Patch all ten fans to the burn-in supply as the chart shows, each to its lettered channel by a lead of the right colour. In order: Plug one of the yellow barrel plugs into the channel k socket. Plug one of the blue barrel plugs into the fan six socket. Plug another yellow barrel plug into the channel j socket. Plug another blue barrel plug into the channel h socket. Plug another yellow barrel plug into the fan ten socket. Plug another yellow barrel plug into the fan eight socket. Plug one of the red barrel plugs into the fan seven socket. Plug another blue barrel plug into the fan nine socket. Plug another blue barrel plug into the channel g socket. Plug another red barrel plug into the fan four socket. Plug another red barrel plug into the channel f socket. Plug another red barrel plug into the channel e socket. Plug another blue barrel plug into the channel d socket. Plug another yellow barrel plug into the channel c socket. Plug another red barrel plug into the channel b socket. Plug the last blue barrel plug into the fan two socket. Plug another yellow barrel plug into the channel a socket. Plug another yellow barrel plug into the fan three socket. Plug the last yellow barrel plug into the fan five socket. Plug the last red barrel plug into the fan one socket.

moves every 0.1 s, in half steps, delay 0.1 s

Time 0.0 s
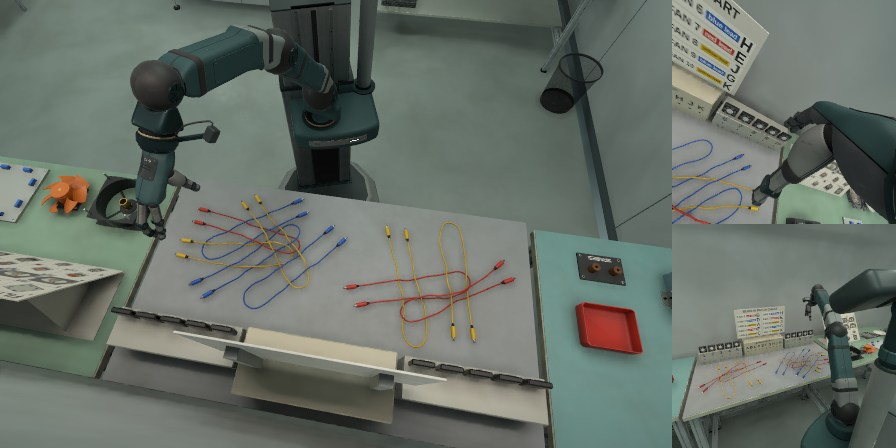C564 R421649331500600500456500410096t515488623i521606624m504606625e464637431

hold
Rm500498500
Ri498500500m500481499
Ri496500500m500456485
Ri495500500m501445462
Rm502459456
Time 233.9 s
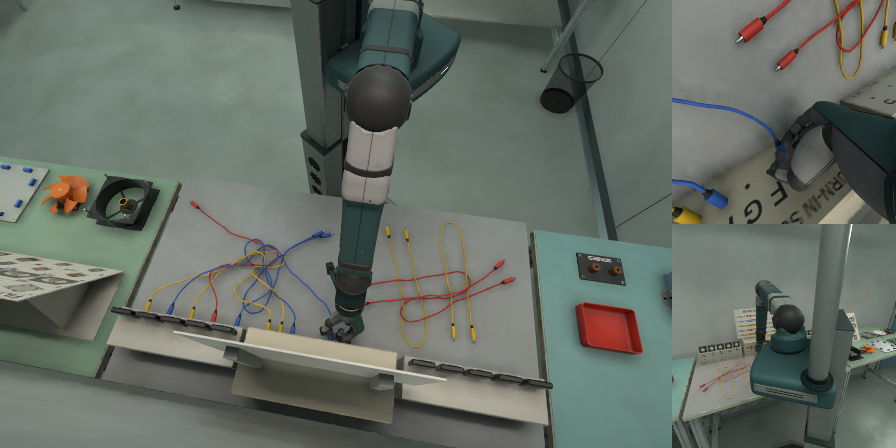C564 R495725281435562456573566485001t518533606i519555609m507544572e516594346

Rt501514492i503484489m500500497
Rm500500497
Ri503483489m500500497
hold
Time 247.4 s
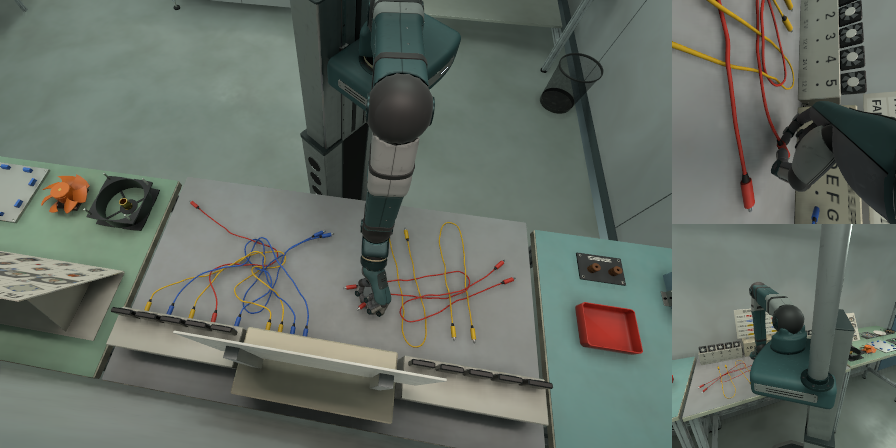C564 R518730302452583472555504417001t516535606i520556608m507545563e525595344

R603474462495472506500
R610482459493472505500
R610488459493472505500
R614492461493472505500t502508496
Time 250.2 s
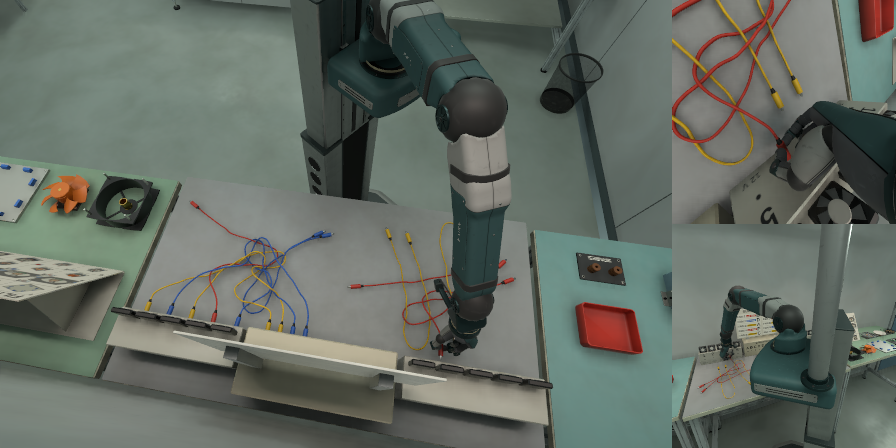C564 R562725274447578466584554493001t518534606i519556608m507545563e551600346

R499498488
R497498490
R497500490
R497500490
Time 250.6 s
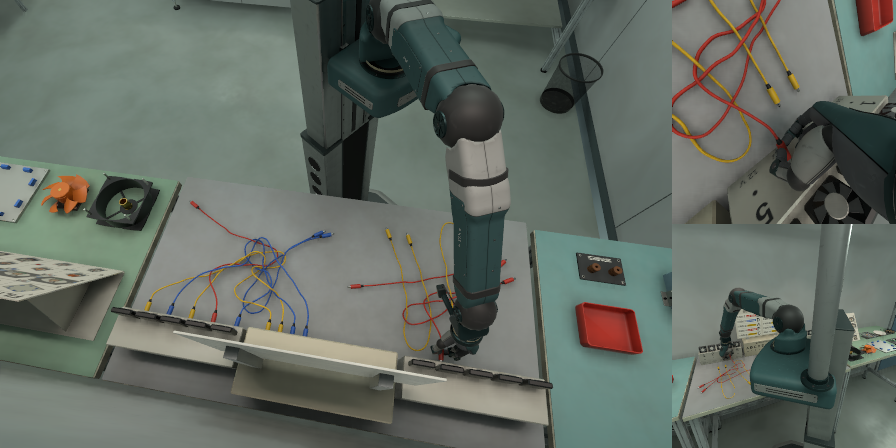C564 R562725272446578469584554493001t518534606i518556608m507545563e551603345

R498498487t501509496i502492495
Rt501510495i502490494
Rt500512495i502489493
Rt500513494i502488492
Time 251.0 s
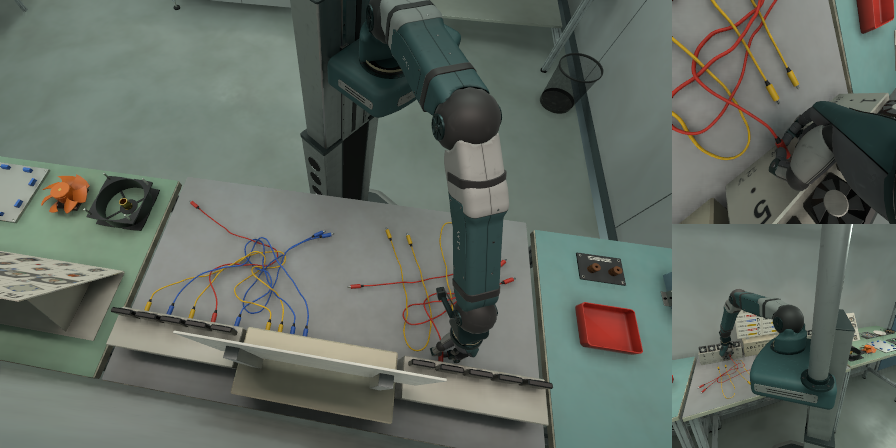C564 R561725270446578469583555493001t519535606i519556608m507545563e551604345

Rt501514493i503486491
Rt501515492
hold
Ri502485490
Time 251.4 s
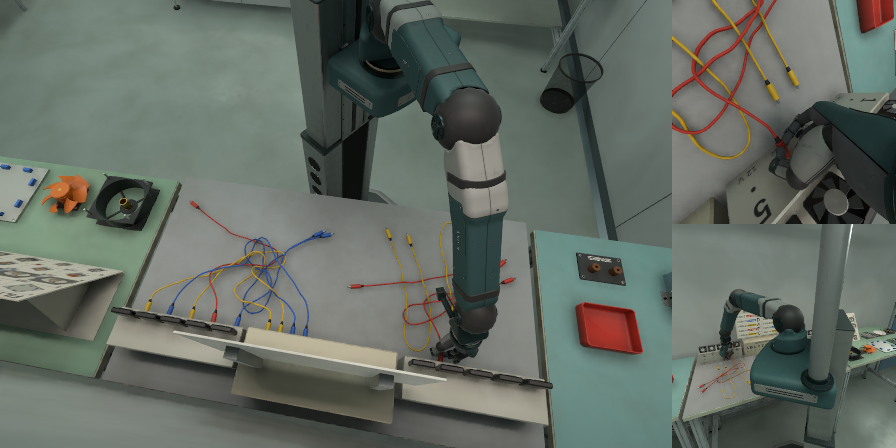C564 R561725270446578469583555493001t520535606i519557608m507545563e551604345

hold
hold
R501496494496504498500
R501496492492506496500
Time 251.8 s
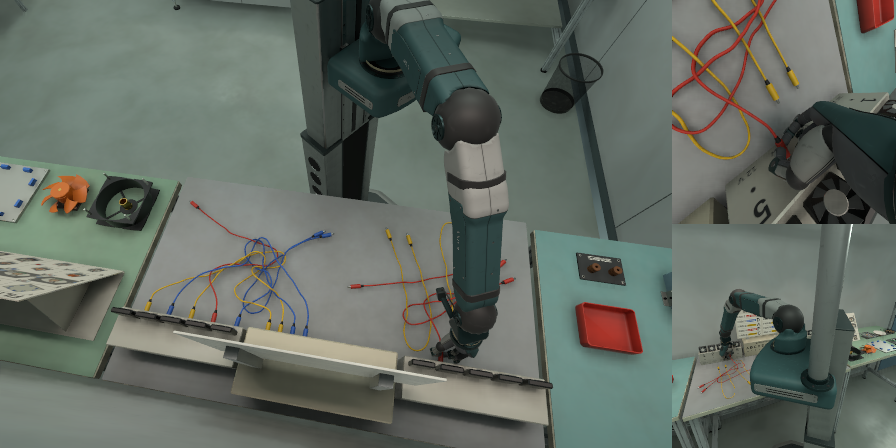C564 R561725270446578469583555493001t520535606i520556608m507545563e551604345

R501496487495506496500
R500496483
R498496480
R498496480
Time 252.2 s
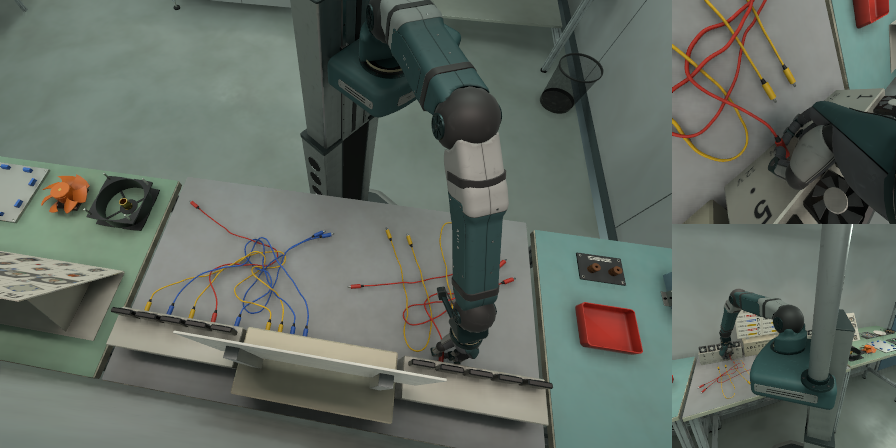C564 R562725269446578469584553489000t521535606i520556608m507545563e550604345

R498496484t498514493i502485490
hold
hold
R500496493
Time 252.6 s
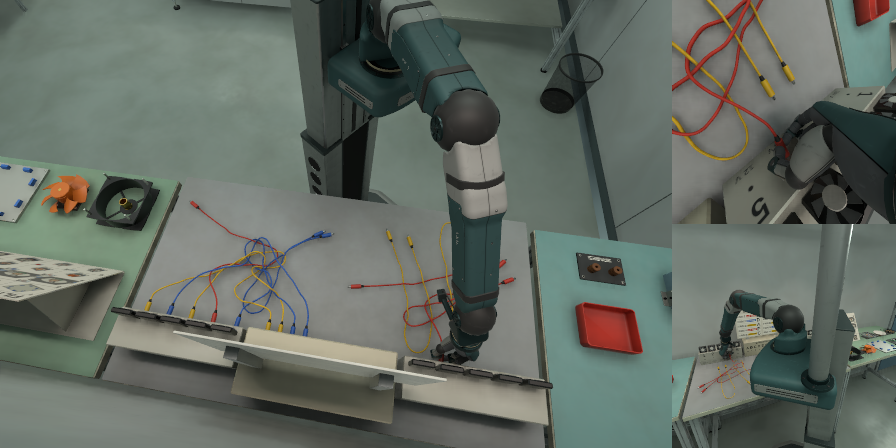C564 R561725268446578469584553489000t521535606i519557608m507545563e550605345

R500496497
R501496502
R501496504
R501496504
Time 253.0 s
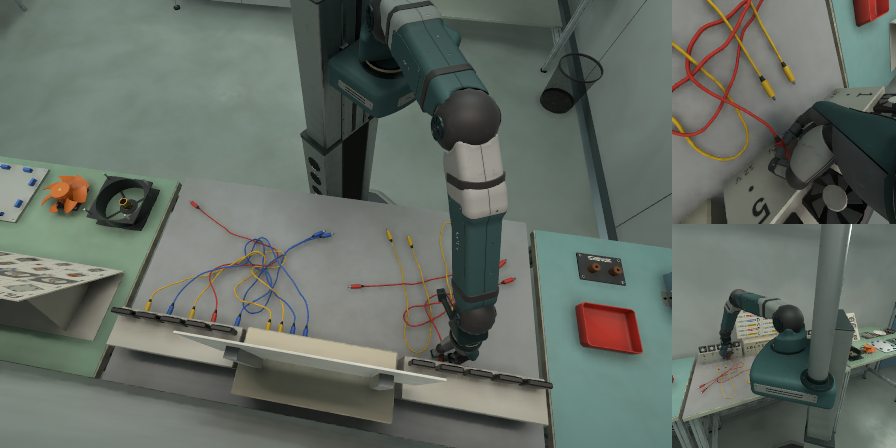C564 R561725269447578468584553488000t520536607i518557609m507545563e550604345

Rt499511495i503488492
Rt500504498i501495497
Rt501499500i500501500
Rt501497500i500503500
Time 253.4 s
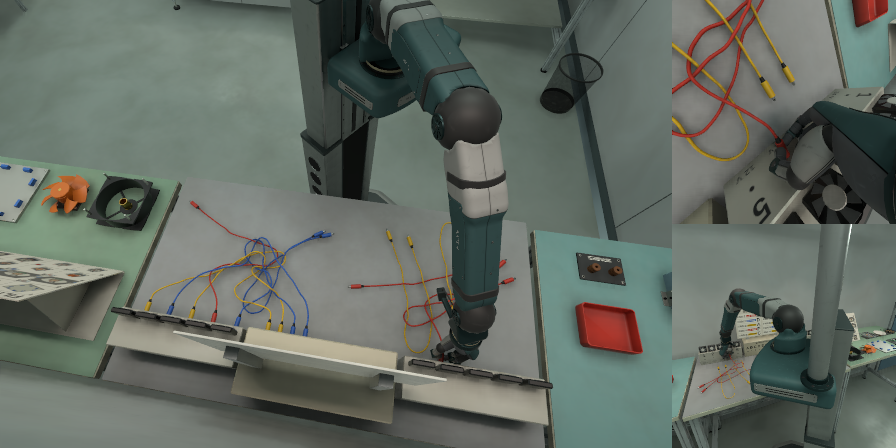C564 R561725269447578468584553488001t519535607i518557609m507545563e550603345

Rt501495500i500505499
Rt499493501i499507499m500499505
Rt498497500i499504499m500499506
Rm500500506
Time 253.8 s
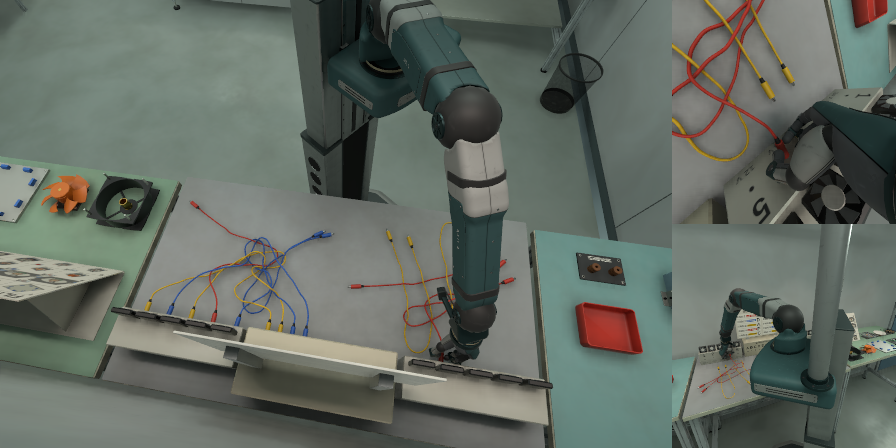C564 R561724269447578468584553488010t519529607i518564608m507544567e551603345

Rm499500506
Rt499501499m499500505
Rm500499504
Rm500500502
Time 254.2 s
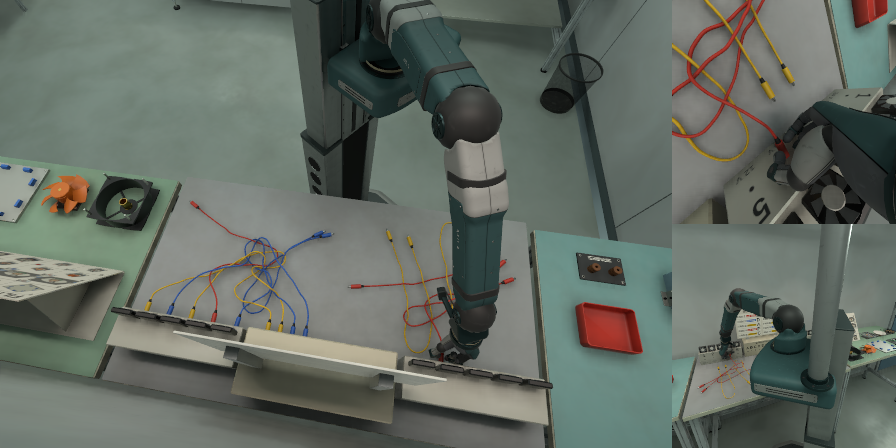C564 R561724269447578468584553488009t518530607i518564608m506544572e551603345

hold
R501498502m500500501
R506490508500498500500
R514482517500496500500t500495501i500504500
R518472526500496500500
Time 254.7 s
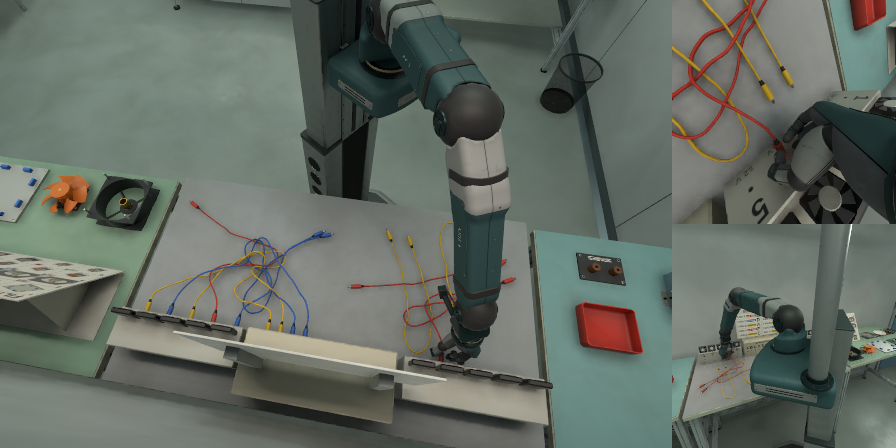C564 R563722271447578467584553489010t518530606i517565608m506543574e552600346

R516466533499496498500t500496500
R495464545496504498500
R470468558493514493500
R439482565489528488500
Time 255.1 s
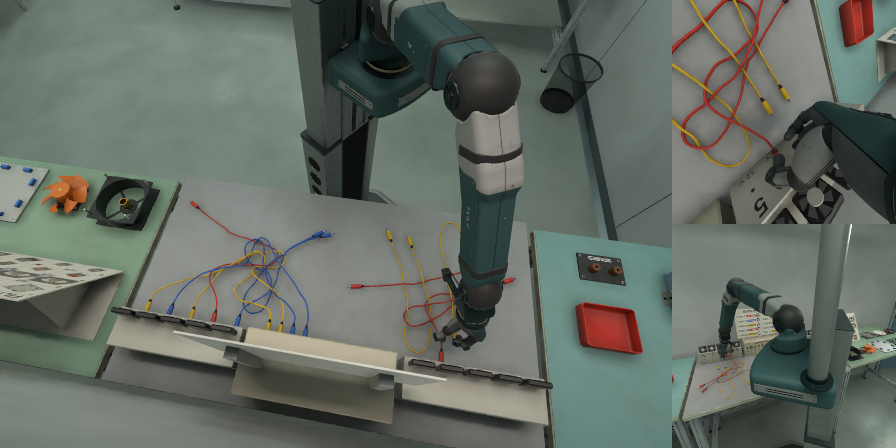C564 R563716279448578466585551487015t518526606i518568608m506543574e552591348

R414498568484540484500
R401510568483546483500
R398516567483548483500
R401522568482548481500
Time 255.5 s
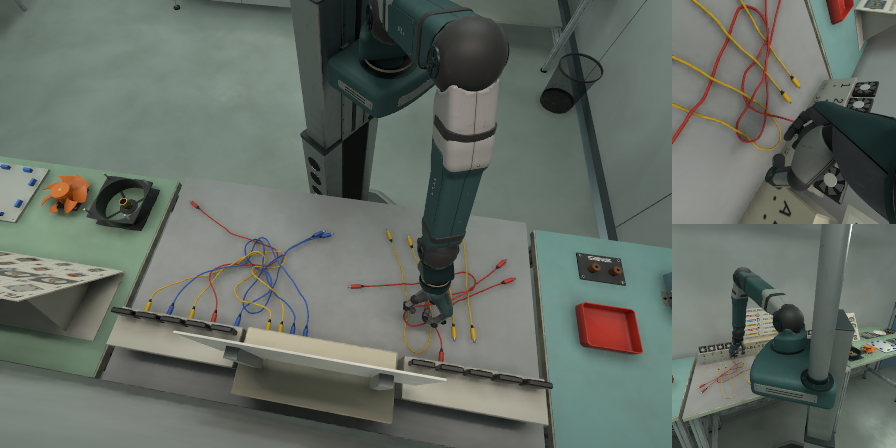C564 R545716294448581472582537456015t518526606i518568608m506543574e544579350

R401524568480548482500
R403526564480546482500
R408530560481544484500
R423528550484536487500
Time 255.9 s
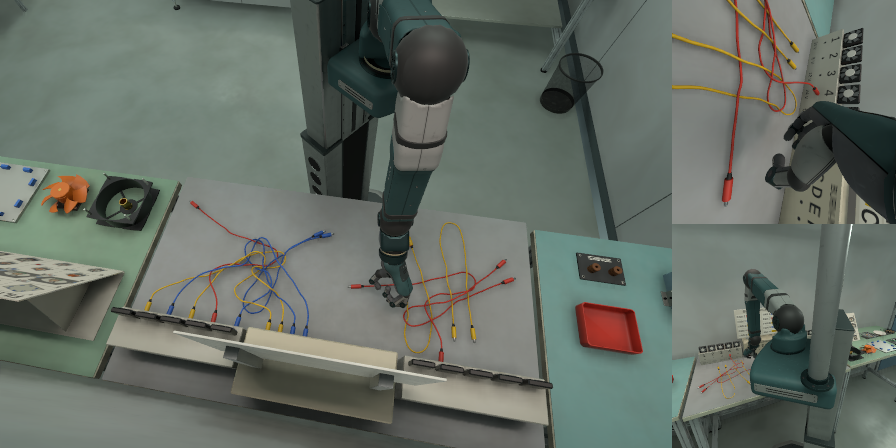C564 R523722310452585479561516423015t518526606i518568608m506543574e528583348

R438524541486530490500
R453520531490522493500
R463516524492516496500
R474510516495512496500
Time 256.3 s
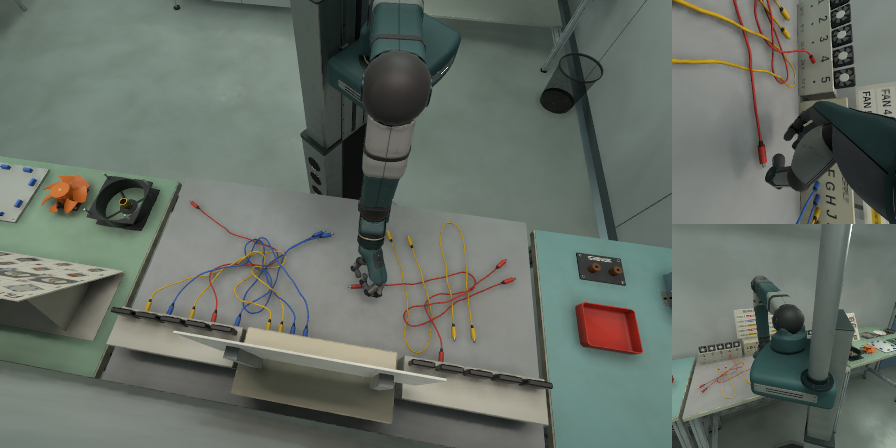C564 R513727317454586480547505412015t518526606i518568608m506543574e520590346

R483506510496508498500
R491504504
hold
hold
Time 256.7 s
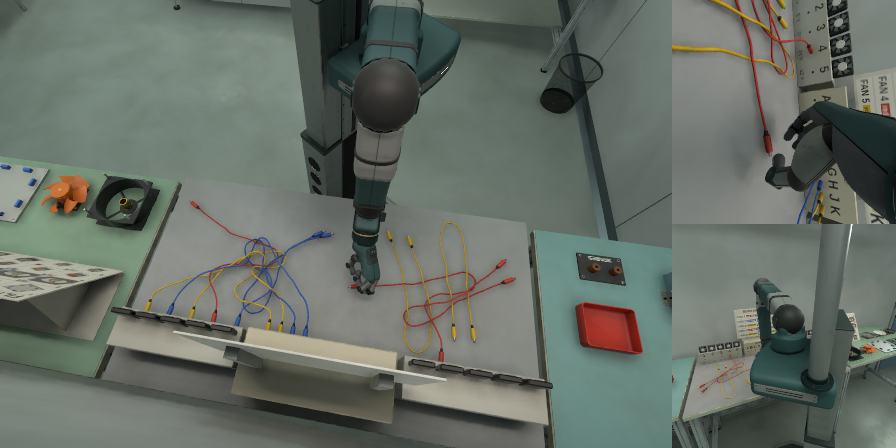C564 R511728319454587480544503410015t518526606i518568608m506543574e518591346

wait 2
R503510493500496503500
R505524487497492507500
R506532488497492507500
R506532491498494504500
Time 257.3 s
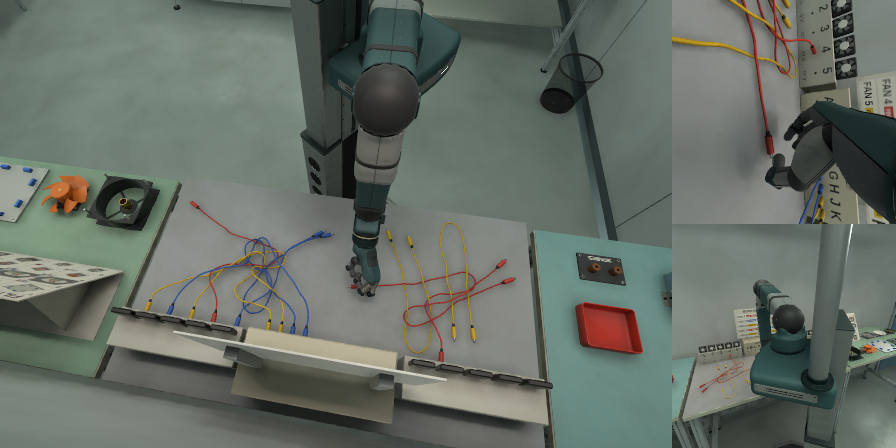C564 R511731317452585478547503412015t518526606i518568608m506543574e519596345

R504526495
R502516499
R500508500
hold
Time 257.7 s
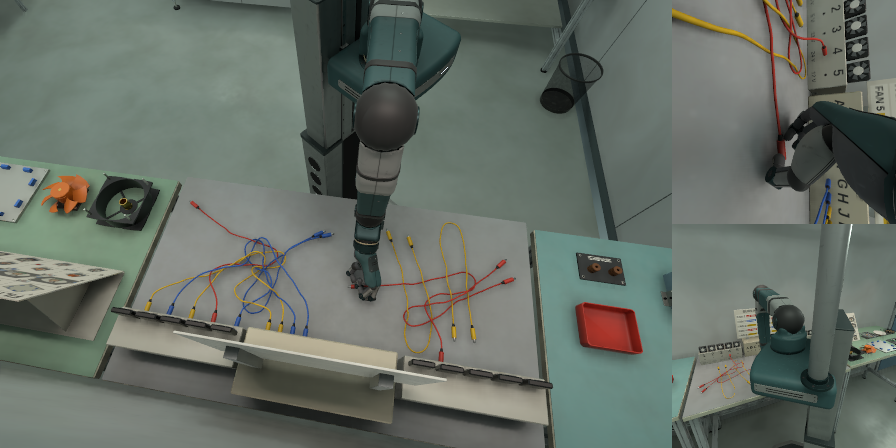C564 R511736316451584476549503413015t518526606i518568608m506543574e519600344

R501502502
Rt500505500i500496500
hold
Ri500495500
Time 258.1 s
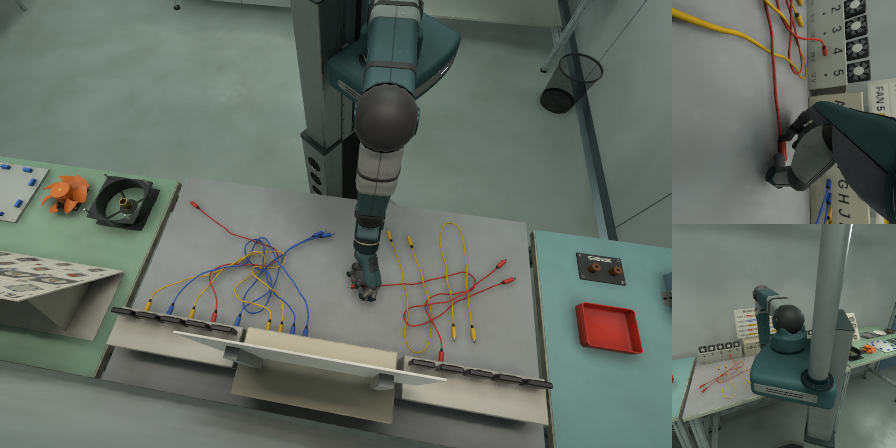C564 R512736316452584476549503413012t518528606i517566607m506543574e519601344

Rt500502500i501496501
Ri501496501
Rt500502500i501496501
Rt500503500i500495500
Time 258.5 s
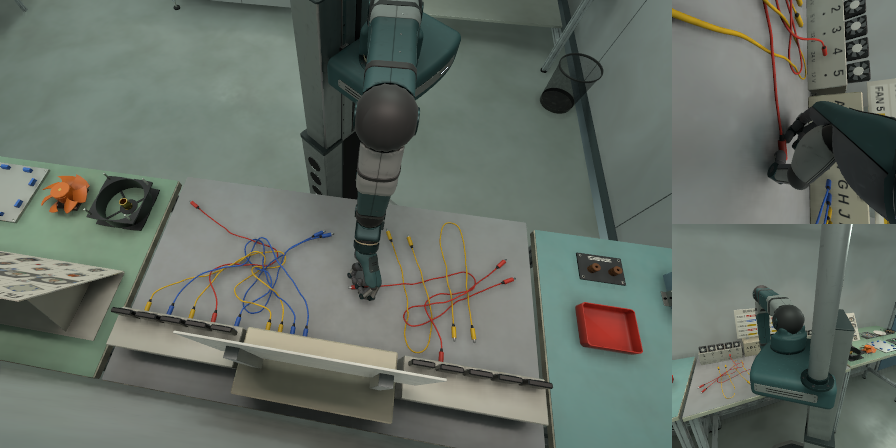C564 R512736316452584476549503413006t518531607i518561608m506543574e519600344

Rt500503500i500495500
Rt500503500i500495500
Rt500500499i500499500
Rt500502498i500498499m500500498
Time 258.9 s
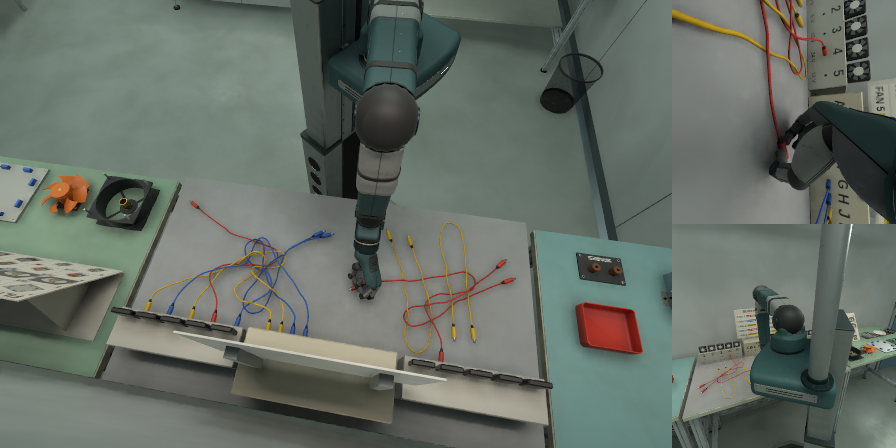C564 R512736316452584476549503413002t517533607i518557608m506543574e519600344

Rt501504497i501497498m500500497
Rm500500497
Rt501505498i501495498m500500497
Rm500500497
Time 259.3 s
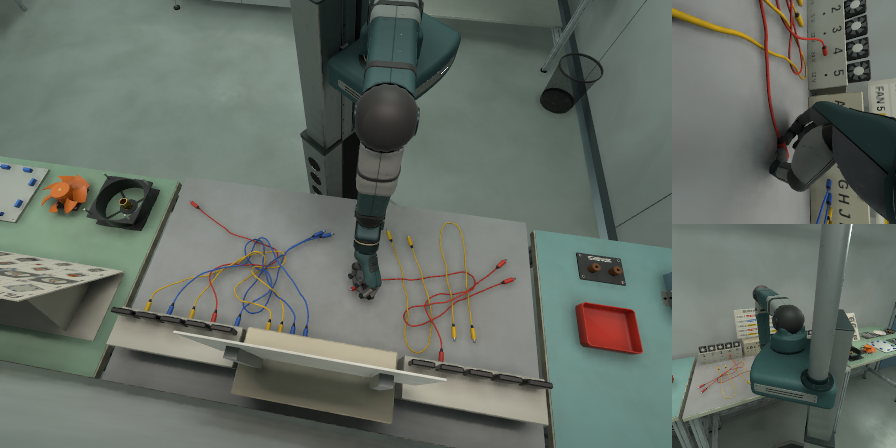C564 R512736316452584476549503413001t518534606i519557607m506543571e519601344

Rt500505498m500500497
Rm500500497
Rt501507497i501494498m500500497
Rt501512494i502489495m500500497
R498500501t502515492i503487493m500500497
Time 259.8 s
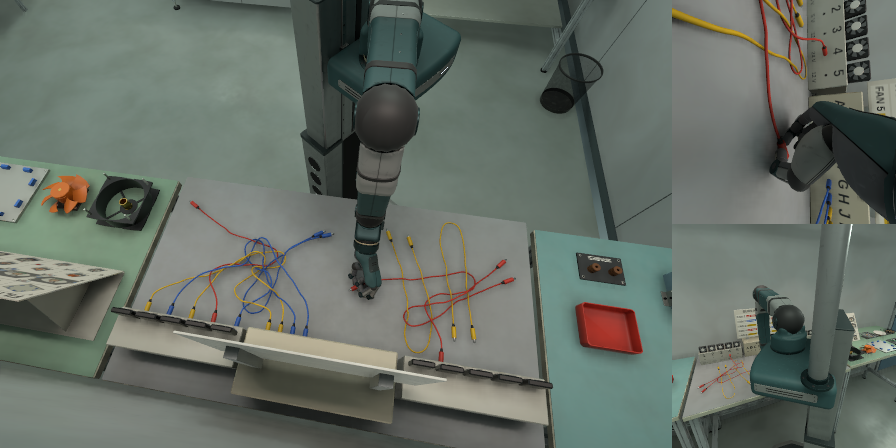C564 R512736316452584476549503413001t518534606i519557607m506544566e519600344

R498488501m500501498
R494472499501500502500t502514492i503488493m500501498
R479458491500502503500t501510495i502492496m500501498
R459450480498506504500t500508496i501494497
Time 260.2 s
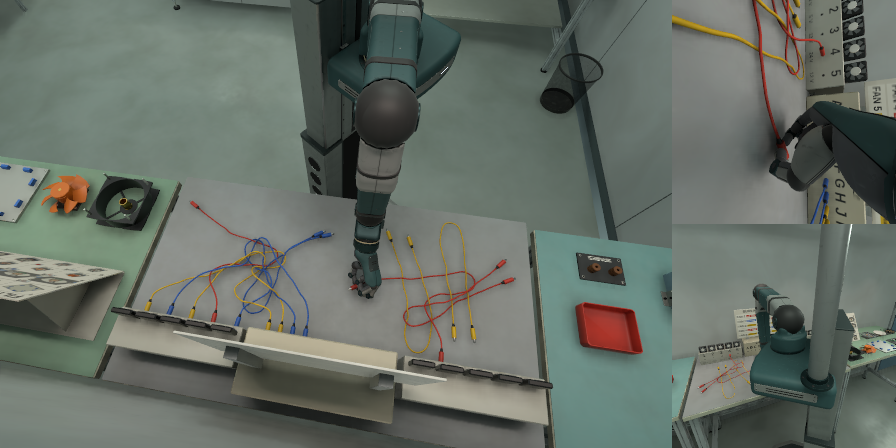C564 R511732315451584476548504413001t518534607i518556607m506544564e518595345

R434454468496508508500
R413464461495510511500
R404474455495510511500i501493497
R402480454496508512500i501494497
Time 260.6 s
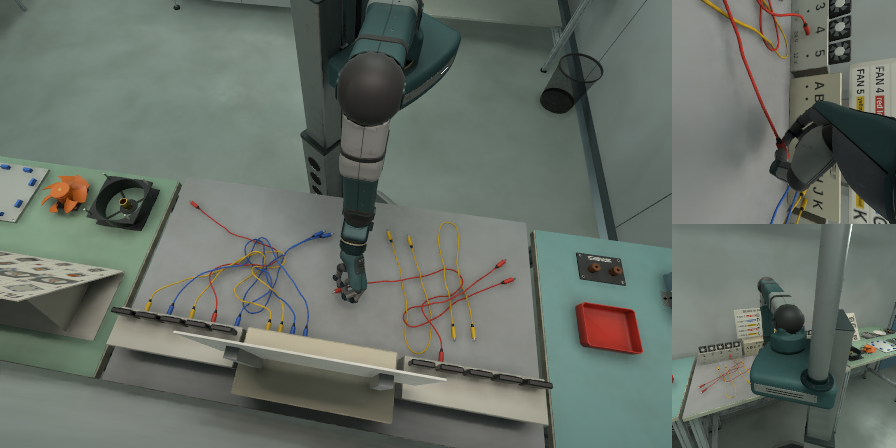C564 R495723308445580477543504410002t518534607i519557608m506545562e509589349

R407486455498504514500t501509495i502492496
R421492461504498517500t501511494i502491495
R462498471518482522500t501512493i502489494
R501502480532466524500t501514493i501488493
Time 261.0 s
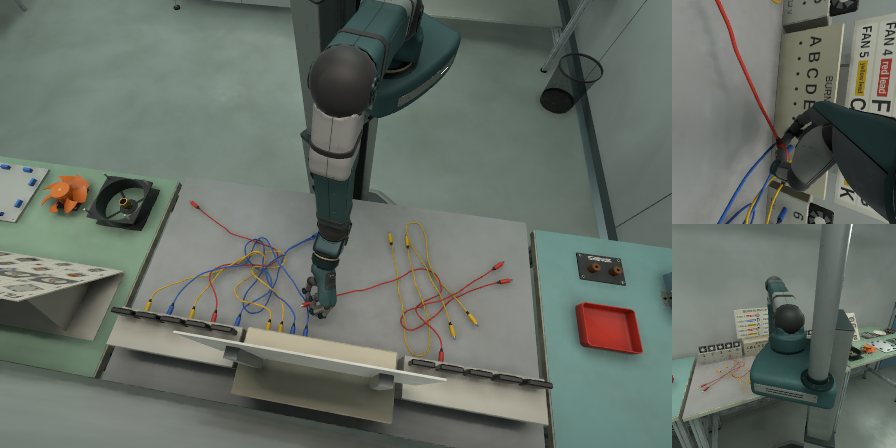C564 R479720300437575479541508409001t518534607i519556608m506545562e503589350

R521502485537456525500t501515491i502487492
R525504487540452526500t502515491i501486491
R525504487541450523500
R524504485539450521500t505514492
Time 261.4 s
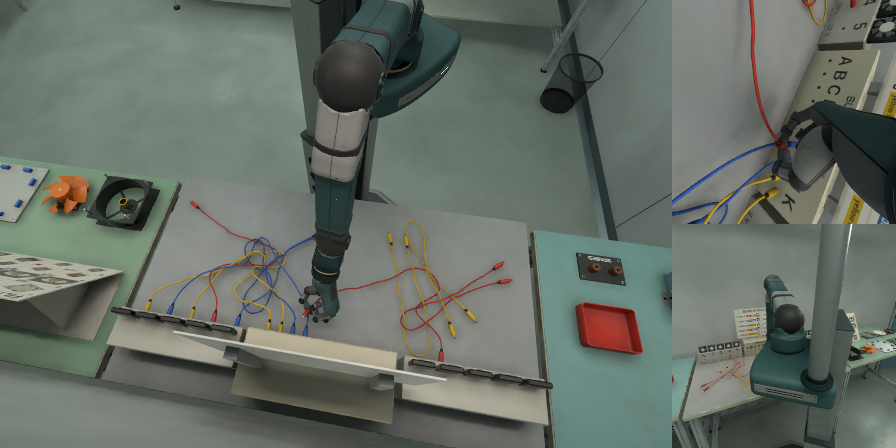C564 R481721296430567476563543436001t515535606i520556608m506545562e507587350

R524504485535450519500
R524504488533452516500
R519504489528458512500
R515504490521466509500
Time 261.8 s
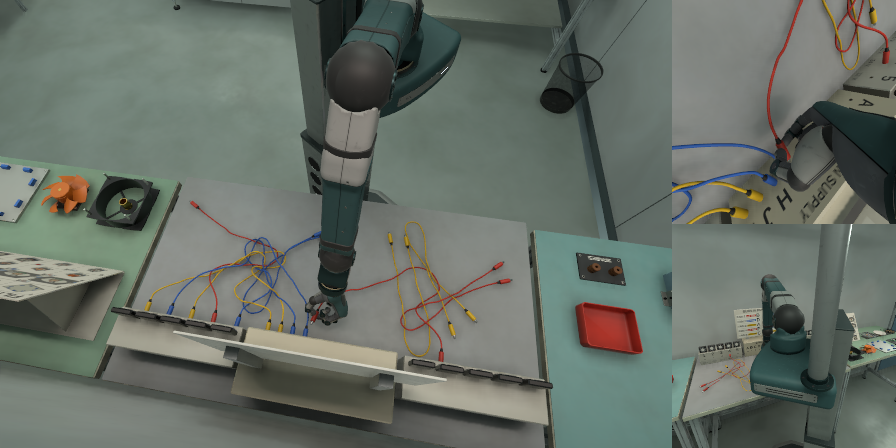C564 R485722293431565468573563471001t518534607i519556608m506545562e510587349

R508510484515478504500
R502514479510486503500t500512493i502490494
R501514480t500508496i501494497
R501510487
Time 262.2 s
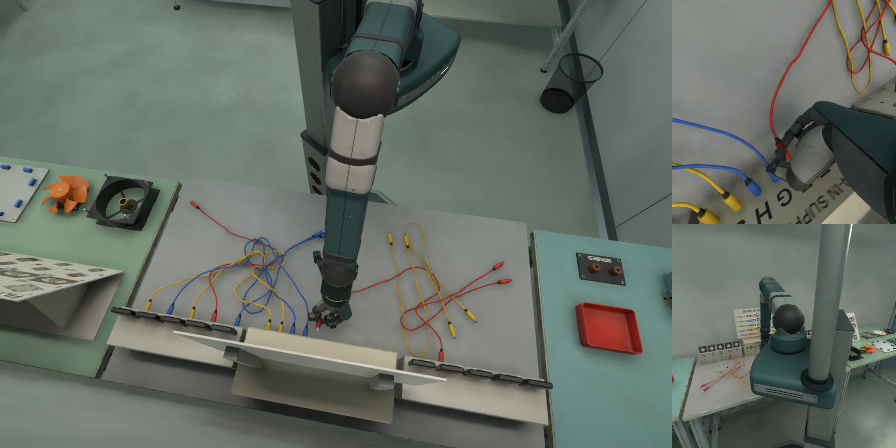C564 R487724289435566463573568494001t519534607i519556608m507545562e511591347

R500504493500500500500
hold
hold
hold
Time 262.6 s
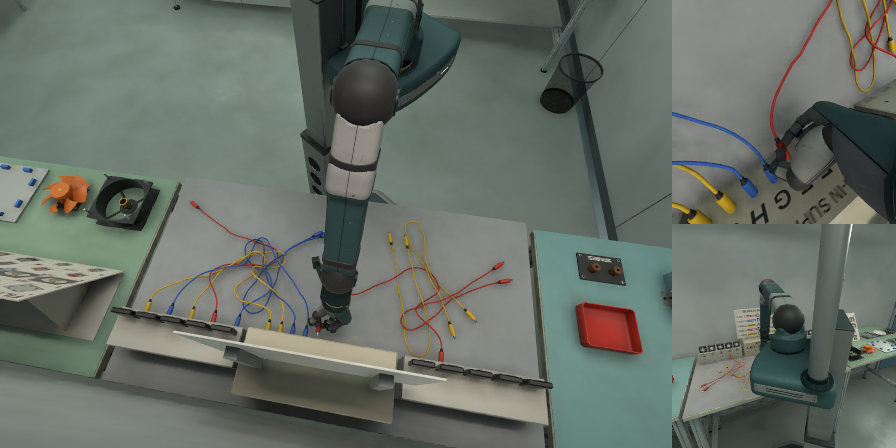C564 R487725287435566463573568494001t519534607i519556608m507545562e511592347

hold
hold
hold
hold
hold
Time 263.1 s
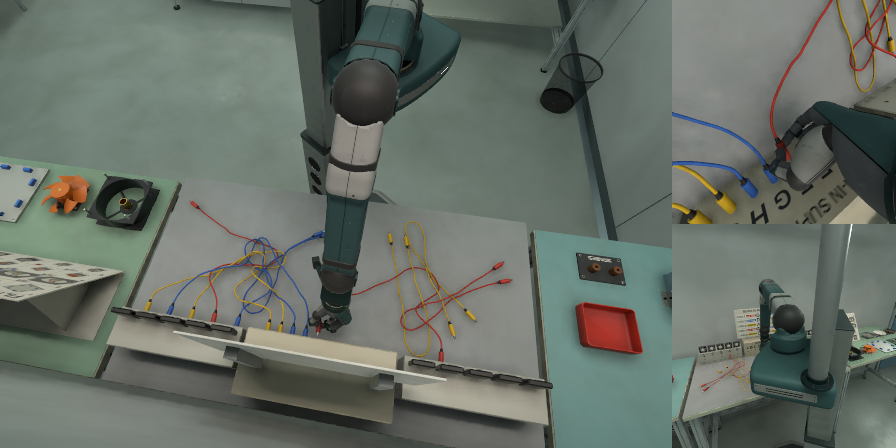C564 R487725287435566463573568494001t519534607i519556608m507545562e511592347

hold
R499498496508502497500
R500498493514502495500
R500498490518504495500
R500496490518504495500
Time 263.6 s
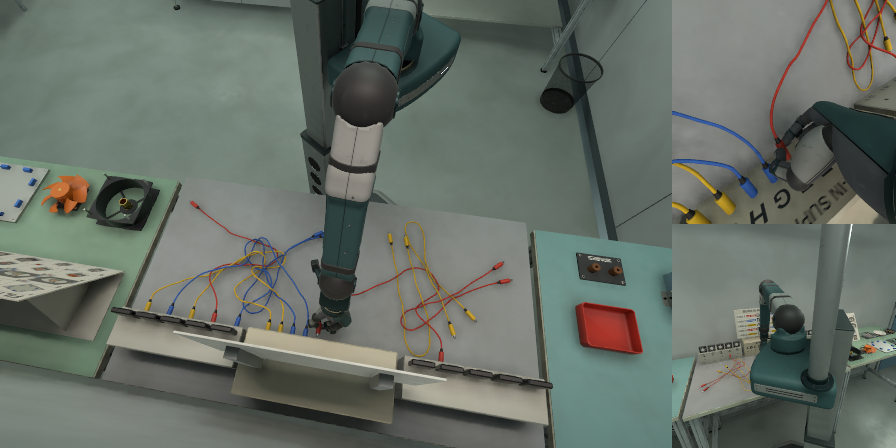C564 R487725286436571470575566499001t519534607i519556608m507545562e511594347

R499498488512502496500
R499500488506502498500
R498500487
R498498487
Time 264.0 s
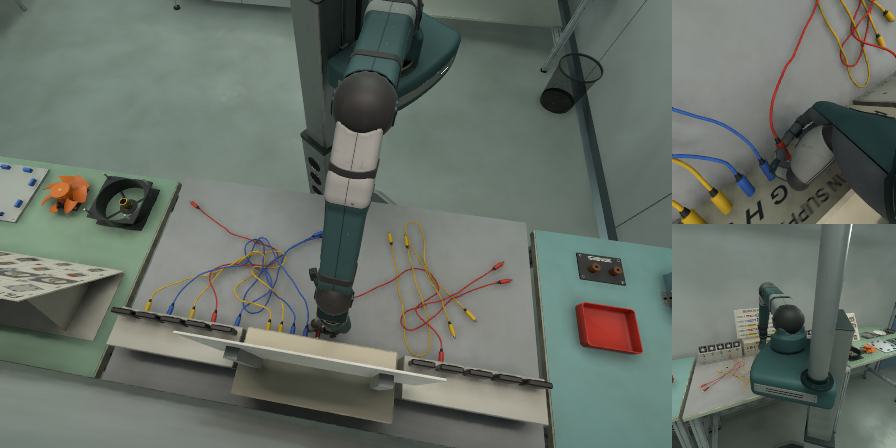C564 R487725284437574475576565502001t519534607i519556608m507545562e511597346

R499498488
R498498487t499508496i501493495
Rt499509495i502491494
Rt499510495i502490494
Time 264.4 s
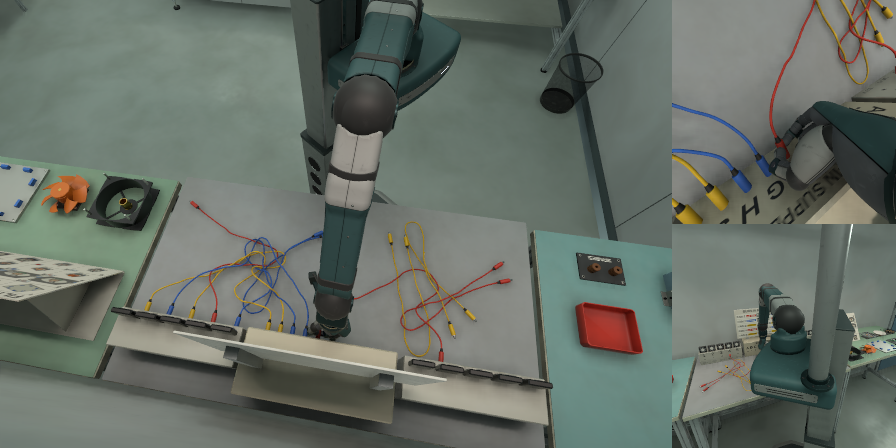C564 R487725283437574476576565502001t519535606i519556608m506545562e511598346

Rt499512494i502489494
Rt500513493i503487493
Rt500515492i503486491
hold
Rt499515492
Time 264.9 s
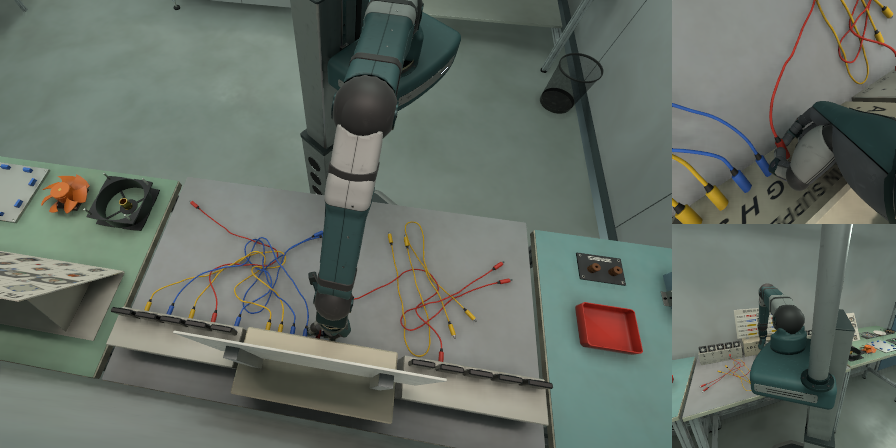C564 R487725282437574476576565502001t520535607i519556608m507545562e511598346

hold
R498498494498498501500
R498498494497494502500
R498498494492490503500
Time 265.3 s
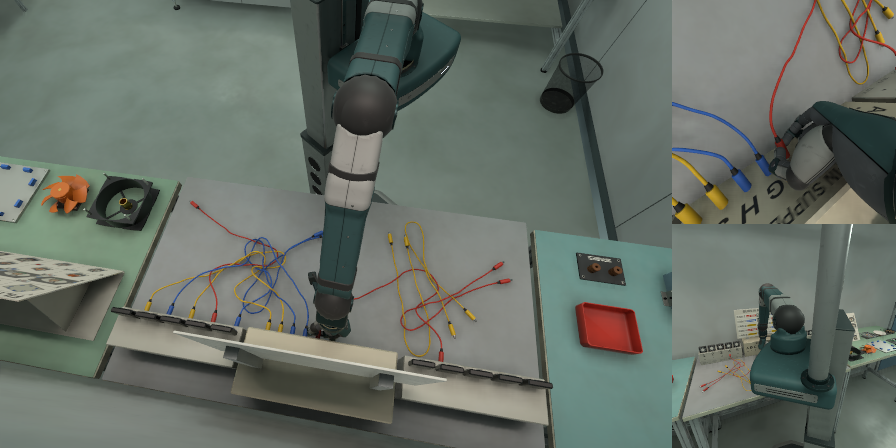C564 R487725282437574474576565502001t520535607i519556608m507545562e511598346

R498498494489488505500
R499498491489488505500
R498498487495492503500
R497496482498496501500
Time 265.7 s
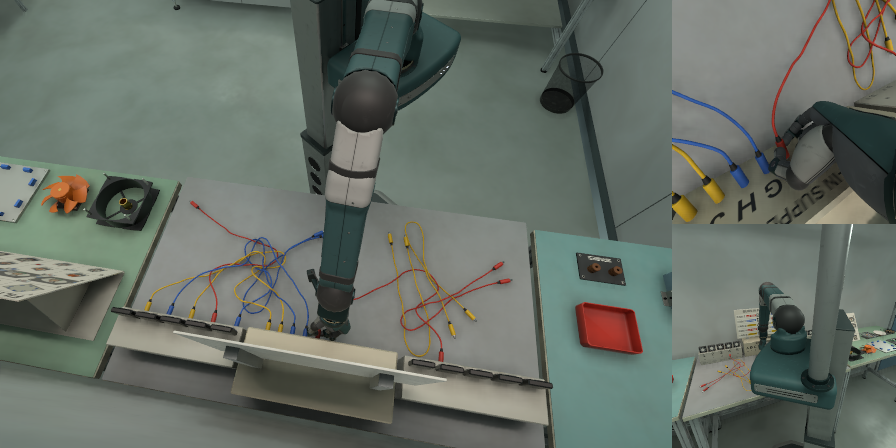C564 R487725282438570465573568505001t520535607i519557608m506545562e511597346

R497496478498498501500
R498496480
R497496485
hold
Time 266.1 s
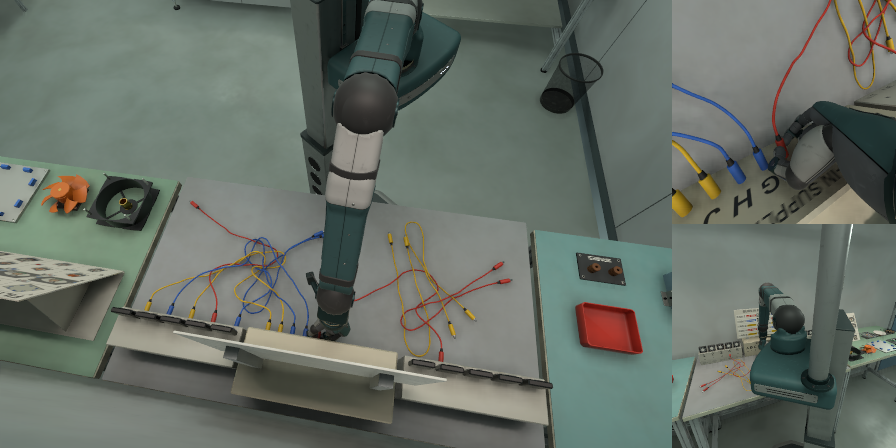C564 R487725280438570465573568505000t521535607i519557608m506545562e511597346

hold
R497496492
R499496498
R500496503
R501496504
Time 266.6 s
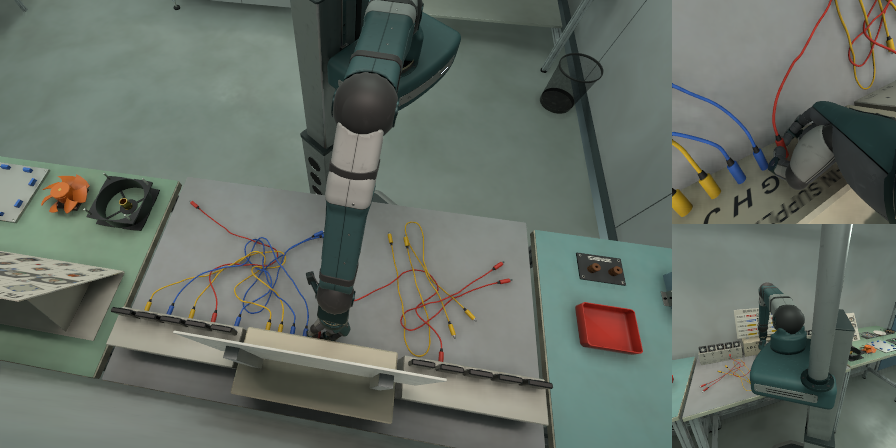C564 R487725281438569464573568505000t520535607i519557608m507545562e511597346

R501496504
R501496504t498511494i502488493
Rt500504498i501496498
Rt501499500i500501500
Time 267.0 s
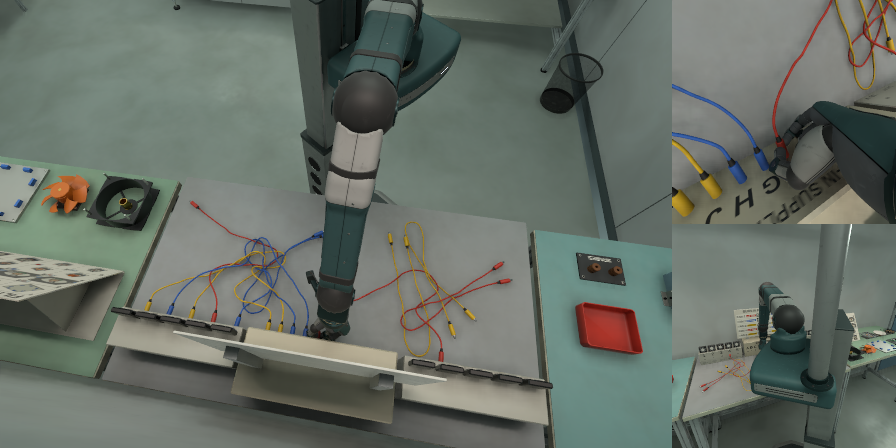C564 R487724281437569464573568505000t519535607i521557608m507545562e511596346

Rt501496501i498503500
Rt501494501i499505500
Rt499494499i499506499m500499505
Rt498498499i498505499m500499506
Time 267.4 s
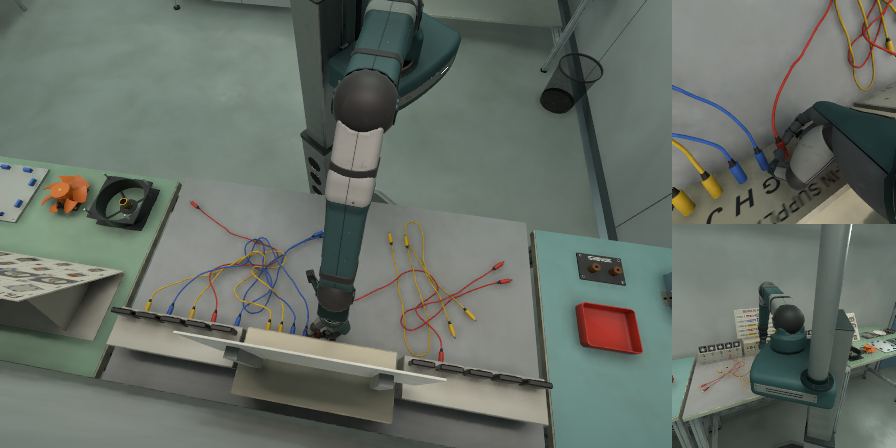C564 R487724281437569464573568505006t520532608i519560608m507545562e511596346

Ri499502500m500501507
Rm500500506
Ri500499500m500500505
Rm500499504
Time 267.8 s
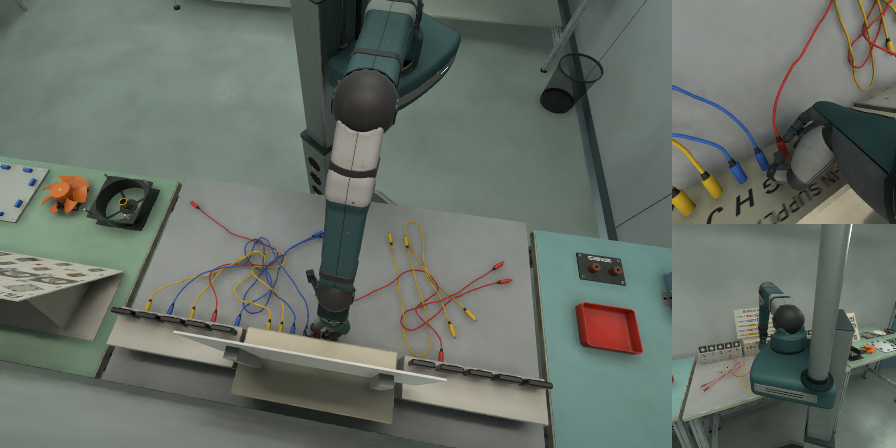C564 R487724281438569464573568505010t518530607i518564608m507544570e511596346

hold
hold
R509492509
R517482517500498500500t499496500i499504500
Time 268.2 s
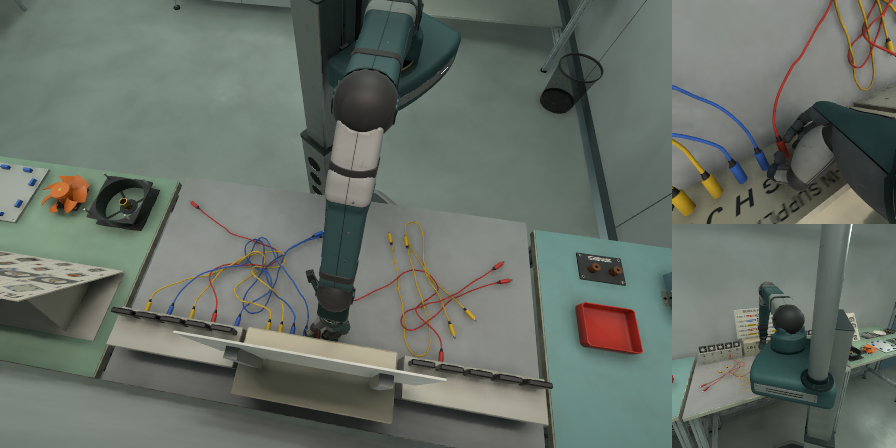C564 R487724282438569464573568505009t518530607i518564608m507543574e512595346

R521474527500496500500
R521468534500500500500
R515462538498512497500i500501500
R508456536497528492500
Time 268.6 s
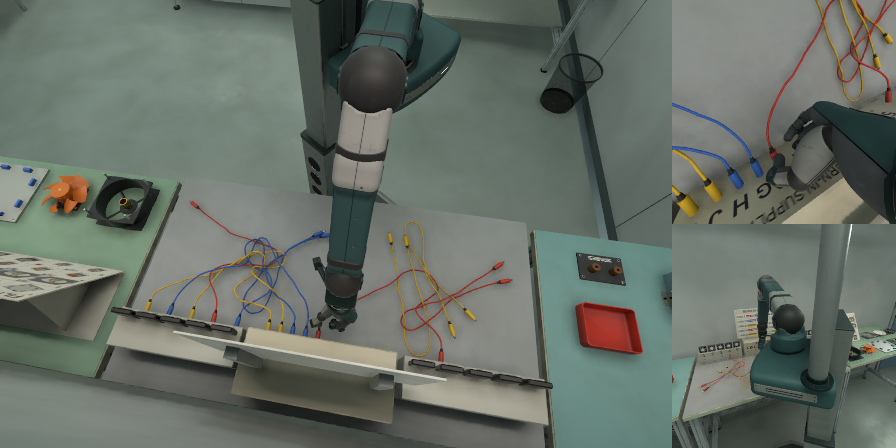C564 R492717289437569465574568502015t517526607i517568608m507543574e514585349

R505460528495548486500
R502468520493564483500
R502472516491574480500
R499470516489576478500
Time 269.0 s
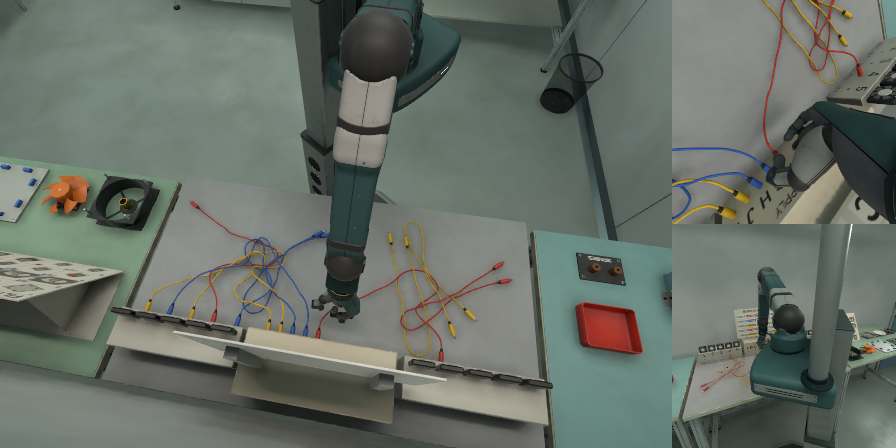C564 R492709295436576489574558466015t517526607i517568608m507543574e514576352

R499474516491572480500
R498478514492564481500
R498482511494552485500
R499486508495540486500
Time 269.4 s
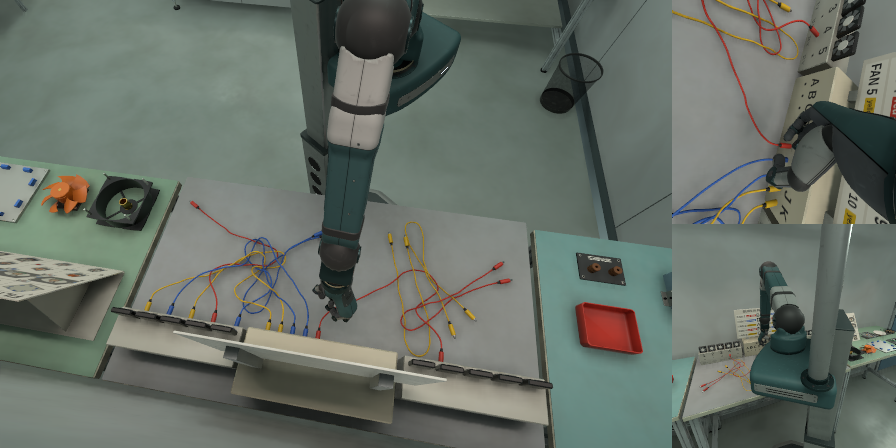C564 R492705298446584510558546433015t517526607i517568608m507543574e513572355

R499490506496530491500
R499492506495522493500
R498496504497516495500
R500498503499510496500
